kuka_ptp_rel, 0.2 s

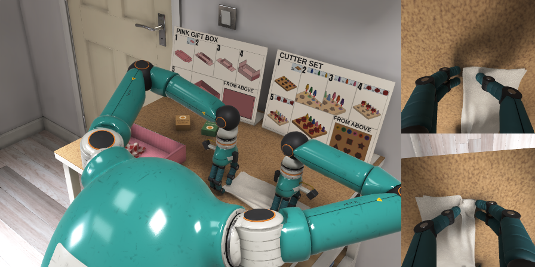R joints 107 67 -66 127 94 -91 -93, 408 -139 27, -1 0 -100, -100 5 1, 27, tips 0 -23 145, 12 21 147, -12 21 147. L joints 127 58 -89 120 -80 78 85, 418 78 25, -1 0 -100, 100 -5 -1, 28, tips 0 23 146, 12 -22 147, -12 -22 147. Torso joints 342. Base. Camera -496 -550 897, 67 53 -53, 62 -78 0

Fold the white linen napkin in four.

R: PTP_REL {A1 0.99, A2 0.23, A3 0.87, A4 -0.11, A5 1.51, A6 -0.90, A7 0.02}
R: GRIP(31.7)
R: SET_thumb({thumb_x 0.0, thumb_y -1.1, thumb_z 0.0})
R: SET_index({index_x 0.0, index_y 1.5, index_z 0.0})
L: PTP_REL {A1 0.88, A2 0.41, A3 0.84, A4 -0.06, A5 1.35, A6 0.95, A7 -0.29}
L: GRIP(31.2)
L: SET_thumb({thumb_x 0.0, thumb_y 1.1, thumb_z 0.0})
